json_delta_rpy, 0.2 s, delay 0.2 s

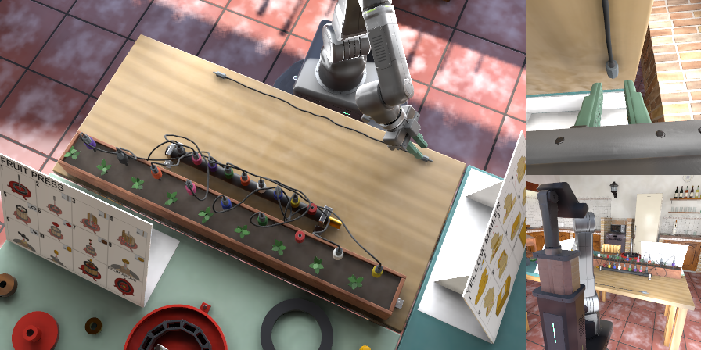R 346 297 47, 6 69 -72, -100 8 -1, 24. Base. Camera 1107 189 1519, -34 -16 -92, -36 93 -3

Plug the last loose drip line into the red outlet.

{"arm": {"position": {"x": -0.3, "y": -0.1, "z": -0.2}, "rotation": {"roll": 0.0, "pitch": 0.2, "yaw": 0.1}}}
